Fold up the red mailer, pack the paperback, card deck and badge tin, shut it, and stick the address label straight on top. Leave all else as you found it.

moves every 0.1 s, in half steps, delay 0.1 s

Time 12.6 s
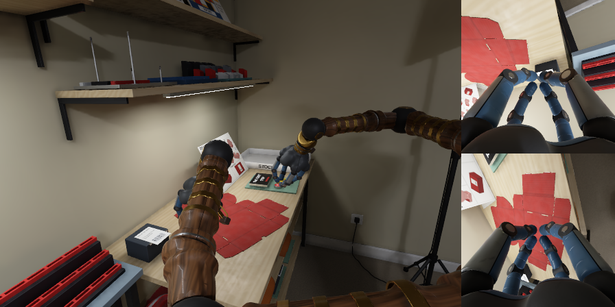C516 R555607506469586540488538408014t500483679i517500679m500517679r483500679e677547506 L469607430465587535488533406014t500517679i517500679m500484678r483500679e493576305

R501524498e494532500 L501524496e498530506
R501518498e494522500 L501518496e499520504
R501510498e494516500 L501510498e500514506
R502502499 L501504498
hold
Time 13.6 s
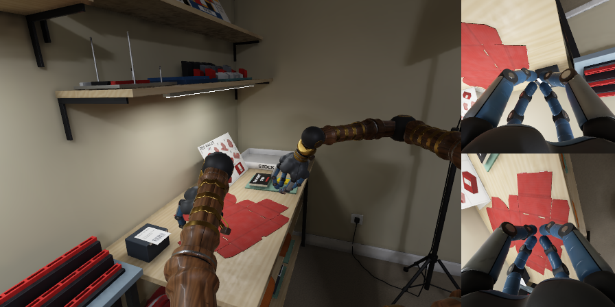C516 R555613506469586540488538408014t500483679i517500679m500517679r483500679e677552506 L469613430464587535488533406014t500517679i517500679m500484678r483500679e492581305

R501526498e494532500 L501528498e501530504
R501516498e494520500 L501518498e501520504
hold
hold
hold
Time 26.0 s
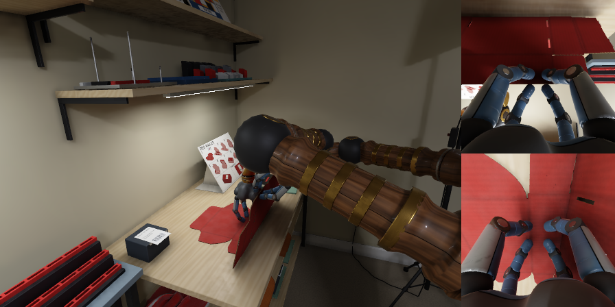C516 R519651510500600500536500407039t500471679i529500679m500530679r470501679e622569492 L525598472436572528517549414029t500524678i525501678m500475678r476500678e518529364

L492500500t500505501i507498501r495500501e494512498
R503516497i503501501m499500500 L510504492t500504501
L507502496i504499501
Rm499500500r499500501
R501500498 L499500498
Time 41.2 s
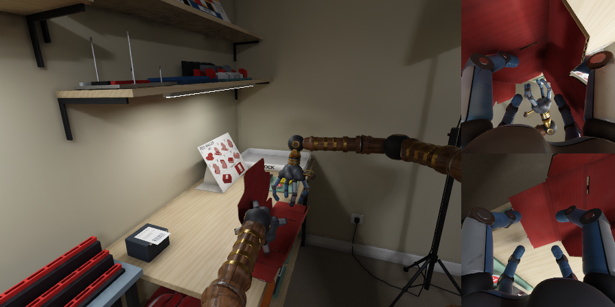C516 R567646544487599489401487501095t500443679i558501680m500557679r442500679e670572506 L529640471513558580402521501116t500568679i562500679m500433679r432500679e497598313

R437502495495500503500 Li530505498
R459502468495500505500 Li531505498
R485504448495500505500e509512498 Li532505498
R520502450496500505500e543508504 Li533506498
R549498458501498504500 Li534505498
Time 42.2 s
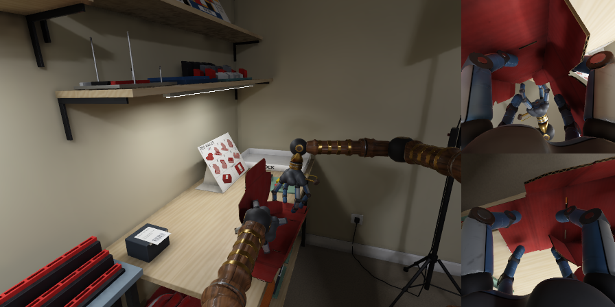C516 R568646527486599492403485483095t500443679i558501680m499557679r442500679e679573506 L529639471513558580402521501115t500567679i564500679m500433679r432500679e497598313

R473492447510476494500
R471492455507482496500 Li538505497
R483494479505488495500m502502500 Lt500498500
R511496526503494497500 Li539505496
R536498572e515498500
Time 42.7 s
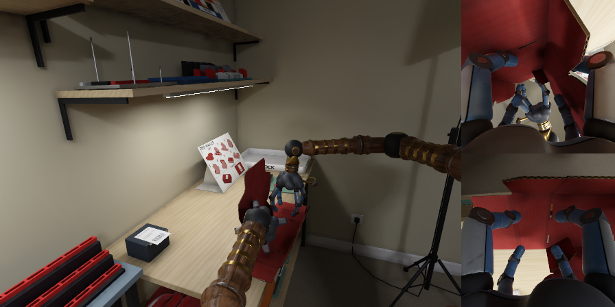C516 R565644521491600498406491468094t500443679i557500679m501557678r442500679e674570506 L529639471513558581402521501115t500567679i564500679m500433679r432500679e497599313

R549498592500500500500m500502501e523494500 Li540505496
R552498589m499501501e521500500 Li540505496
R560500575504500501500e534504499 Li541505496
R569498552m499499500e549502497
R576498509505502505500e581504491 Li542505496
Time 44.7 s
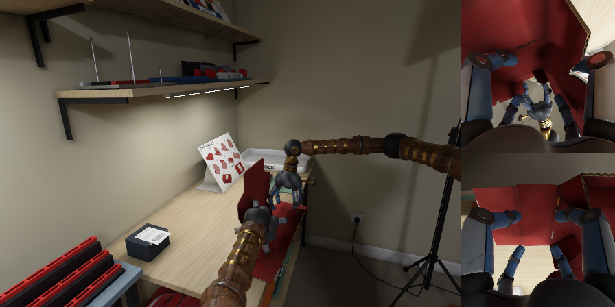C516 R560645519489599498406489467094t500443679i557500679m500556679r442500679e671570506 L529639471513557581402521501116t500568679i566500679m500433679r432500679e497599313

R487502463m501503500
R497500487499500498500
Lt500497500i546505494
hold
R503498503i501500500
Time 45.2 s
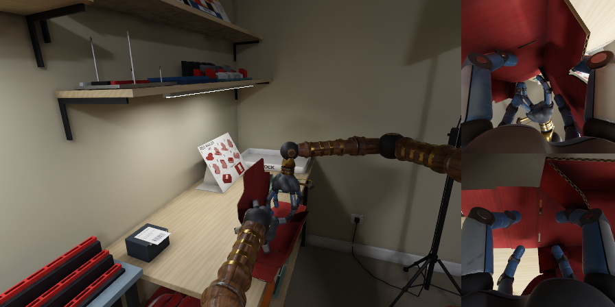C516 R559645514491600497406491468096t500443679i557501679m501558679r442500679e669571506 L529639471513557581402521501115t500568679i566500679m500433679r432500679e497599313

R519494530501502502500
R538488558503502505500i501499500m499501500e537496502
R552486566503504513500e566506500 Li547505493
R560488560502506521500e590518496 Lt500497500
R565494537501508534500m500499500
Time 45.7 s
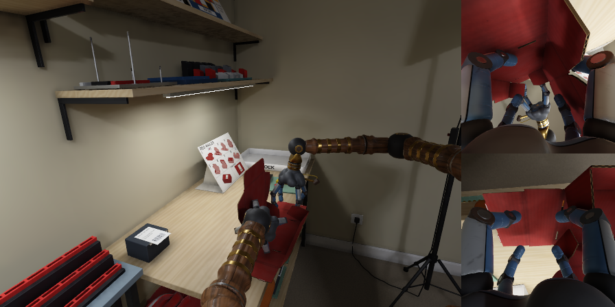C516 R569643528481598499406482470096t500443679i558501679m500559679r442500679e684572506 L529639471513557581402521501115t500568679i566500679m500433679r432500679e497599313

R565496514501510542500
R565496504500510546500
R564498501499510548500
R565502499496512551500e629606417
R563504497492512550500
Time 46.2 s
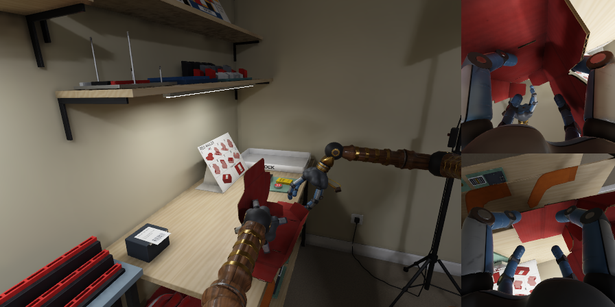C516 R584642530446584502418447478095t500443679i558500679m500558679r442500679e716589495 L529639471513557581402521501115t500568679i566500679m500433679r432500679e497599313

R560512492483510547500
R554518486472510542500
R543524481465508538500
R536528475458504532500e507584431
R530532473455500527500e494568446
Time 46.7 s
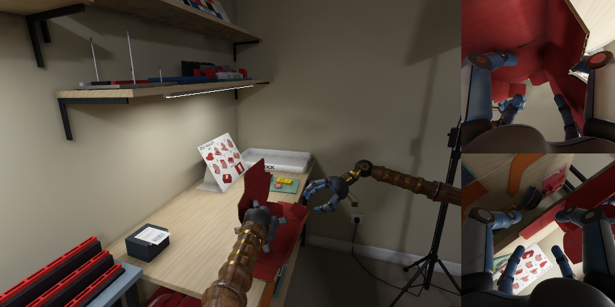C516 R599646526415552491447415506095t500443679i558500679m500558679r442500679e737624465 L529639471513557581402521501115t500568679i566500679m500433679r432500679e497599313

R524534472454498525500e484562454
R518538472454498525500e476562458 Lt500498500
R515542475454498523500
R508548477452498522500
R501552480452498522500
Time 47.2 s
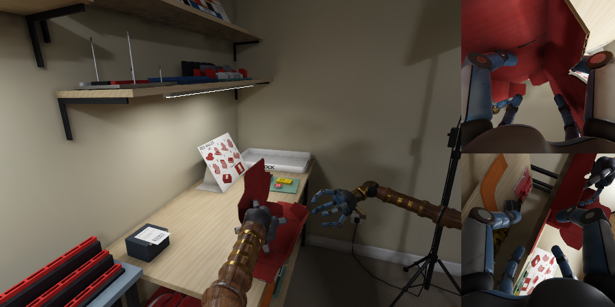C516 R604656519406522474468417545095t500443679i558500679m500558679r442500679e731641452 L529639471513557581402521501115t500568679i566500679m500433679r432500679e497599313

R495560482454500523500e449550473
R490564483454500523500e446544479
R475556493462498518500e438534497
R454542508471498515500e436520520 L499526498504498501500
R441526519483500508500e442504536 Li547504493
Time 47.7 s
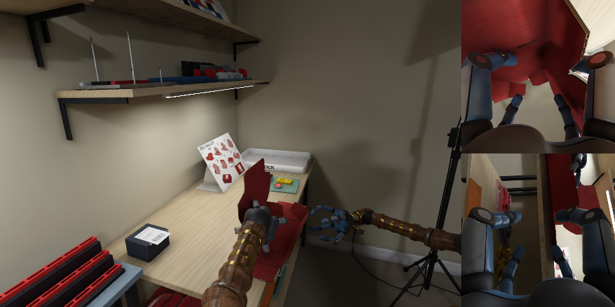C516 R598671517405492470482435574095t500443679i558500679m500558679r442500679e715652449 L529639471513557581402521501115t500568679i566500679m500433679r432500679e497599313

R439508525e453492541
R457498519
R483498508
R498496501 Li547505493
hold
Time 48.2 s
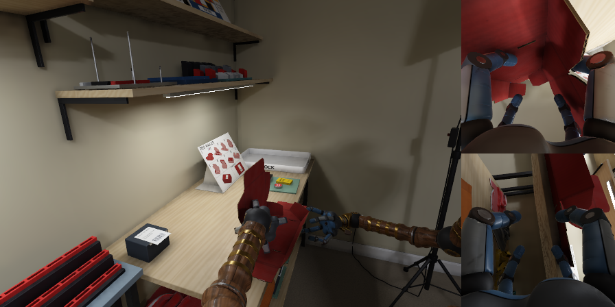C516 R590672521405490471483437576095t500443679i558500679m500558679r442500679e708651455 L529639471513557581402521501115t500568679i566500679m500433679r432500679e497599313

hold
hold
R503470503512500493500
R504442507527500487500
R505436505531500484500e548464522
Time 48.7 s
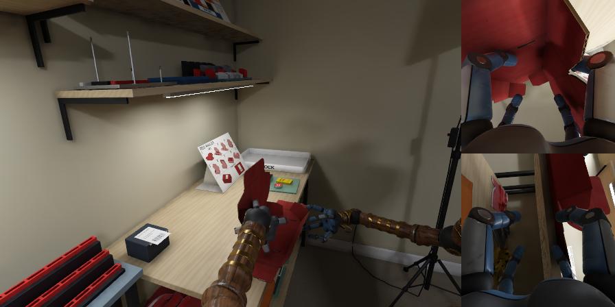C516 R590668522404496471481433571095t500443679i558500679m500558679r442500679e710650455 L529639471513557581402521501115t500568679i566500679m500433679r432500679e497599313

R504442501531500484500e547462524
R503446497531500484500e542462520
R500448494533500484500m501501500e538460519
R498456493533500484500e536460520
R498462491531500484500e533460522
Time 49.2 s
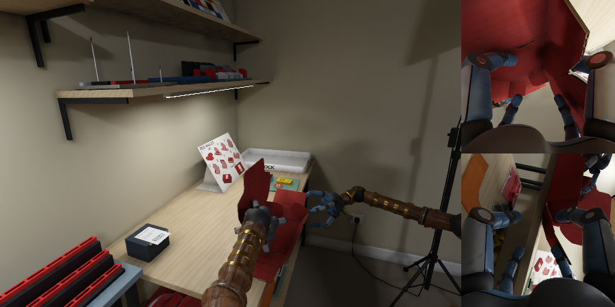C516 R590653522406522474468417545095t500443679i558500679m499557679r442500679e725637461 L529639471513557581402521501115t500568679i566500679m500433679r432500679e497599313

R498466491531498484500e531460521
R498468491533498484500e529456523
R496472491533500484500m502502501 L499528498i547506493
R497474489533500484500
R495476486531500484500m502502500
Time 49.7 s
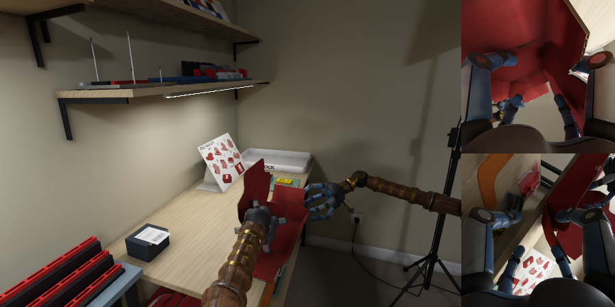C516 R590645520411544484454413518096t500443679i558500679m500558679r442500679e734625467 L529639471513557581402521501115t500568679i566500679m500433679r432500679e497599313

R495476486531500484500e522446525
R494478484532498482500e521440529
R493478479532498482500e515440529
R492478477532498482500m501500500
R490478476531498479500
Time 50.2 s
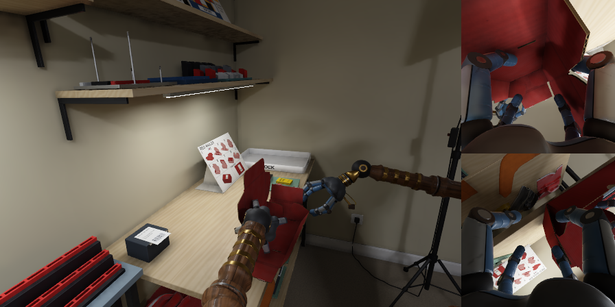C516 R588640516421561500440421491097t500443679i558500679m500559679r442500679e739609474 L529639471513557581402521501115t500568679i566500679m500433679r432500679e497599313

R485482473531498479500m501499500
R481484472532500482500
R476484475533500484500 L499530498
R472484480533500486500i499500500m501499500
R467486485535500487500
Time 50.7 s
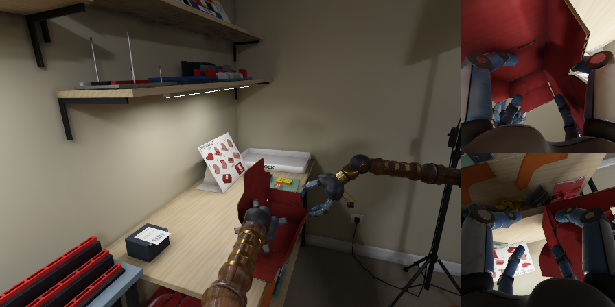C516 R584636511431570518429436471095t500443679i558500679m500557679r442500679e736600481 L529639471513557581402521501115t500568679i566500679m500433679r432500679e497599313

R463490490535500487500
R465494492533500486500m503504501
R471498492533500484500m504505501
R480500490534502482500m504507501
R484502489534502482500m505507501 L500530500
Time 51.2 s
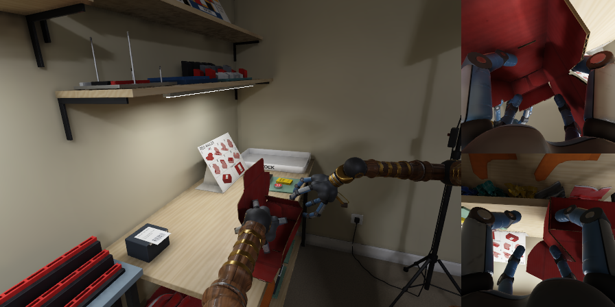C516 R577633509441569542421461453091t500443679i559499679m498554678r442500679e721596491 L529639471513557581402521501115t500568679i566500679m500433679r432500679e497599313

R487504488534500482500i498502500m505508501
R491506489531500484500m506508502e447484525
R493504494519502491500i497503500
Rm506506501
Ri496503500
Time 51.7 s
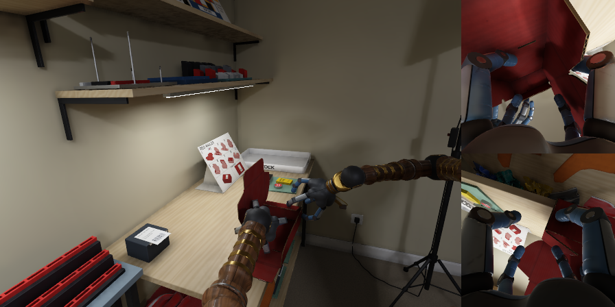C516 R575633507448564556418480447097t500443679i559499679m500559679r442500679e712592496 L529639471512557581402521500115t500568679i566500679m500433679r432500679e497599313

hold
Rm504503500
Ri496503500 Li548507493
R496508499505500497500i495503500m503502500
R493512494516498488500m503501500
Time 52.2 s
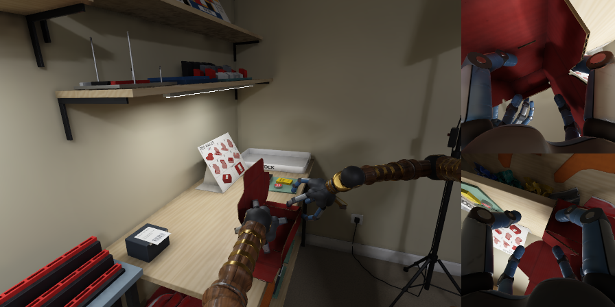C516 R575633507448564557418482446098t500443679i558501679m501560679r442500679e711592496 L529639471512558581402521500116t500568679i566500679m500433679r432500679e497599313

R491516495516498481500 Lt500497500
R489514503497496481500
R489514511478494481500i499501500m502500501
R488512513470492481500 L501532498
R490510514467492483500i501501500m501499501
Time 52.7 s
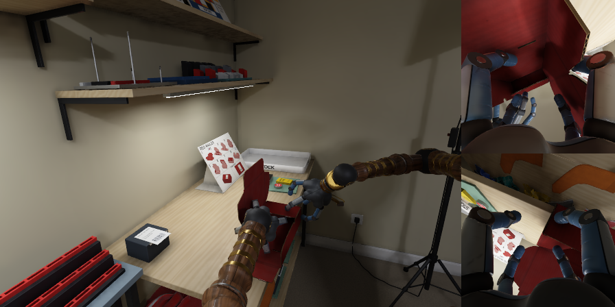C516 R573636508457575549419491442098t500443679i555501679m502560679r442500679e704584500 L529639471512557581402521500115t500568679i566500679m500433679r432500679e497599313

R490510514467492485500i501500500m500499500
R488510513465492484500m500498500
R489510511466494482500i501500500
R491510510468498481500m499498500
R492508506472506480500e449478513
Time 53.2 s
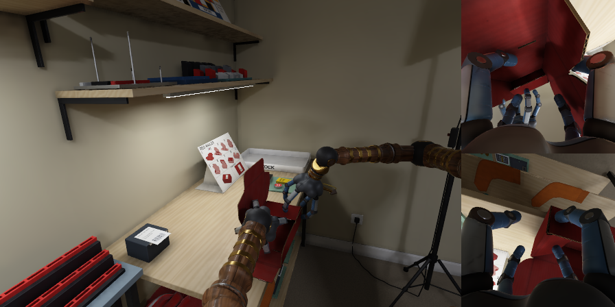C516 R571639510468592520421485441096t500443679i557500679m502559679r442500679e697578503 L529639471512557581402521500115t500568679i566500679m500433679r432500679e497599313

R495510503475512477500e440478513
R498512499480518476500m498498500e433482510
R501518498483522479500e442494507
R505530495489522487500m498498500e464506502 L498534499
R510542492494520492500
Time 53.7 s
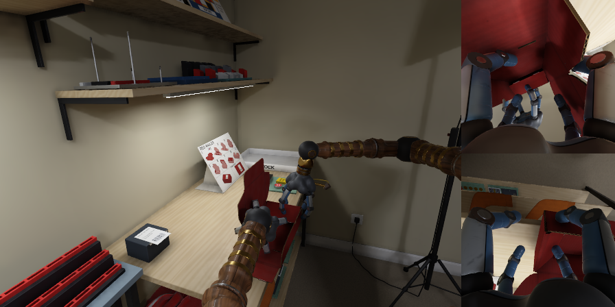C516 R571643510486599507410490457096t500443679i558501679m501558679r442500679e685575505 L529639471513557581402521500115t500567679i565500678m500433679r432500679e497599313

R511544497496512493500i500499500m499498499
R509538505495508495500m499498499 Li549507492
R513522512497514497500
R518506517499520498500
R517498519499518498500m496495500
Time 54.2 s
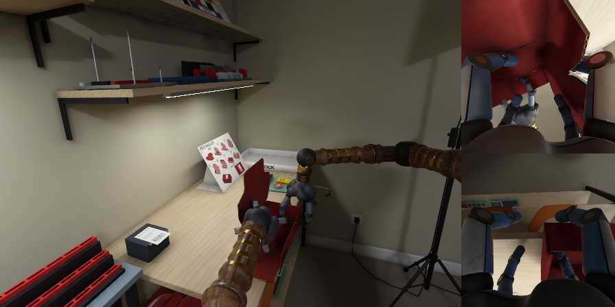C516 R574651511490599505405492470102t500443679i558500679m505565679r442500679e685579505 L529639471513558581402521500115t500567679i565500678m500433679r432500679e497599313

R514494518499512498500m494490500
R508490515502506499500m493486499
R505484514504502501500m490482498e506486502 L499534498
R505480512m488479498e506484502 Lt500499499
R506480510501502502500m486477497
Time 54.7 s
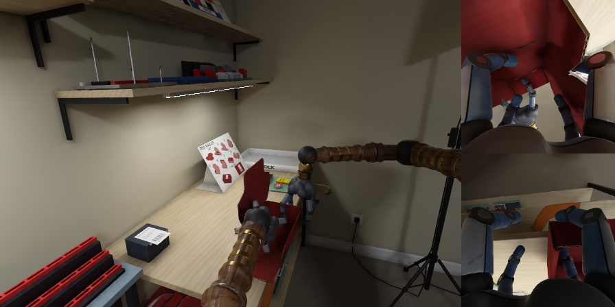C516 R575648513490599505404492472106t500443679i558500679m510569680r442500679e687577505 L529639471513558581402521500115t500567679i565500678m500433679r432500679e497599313

Rm485476496
Rm484475495 Li550508493
Rm483474494 Lt500498500
R506496510m482473494
Rm482472493 Lt500499501
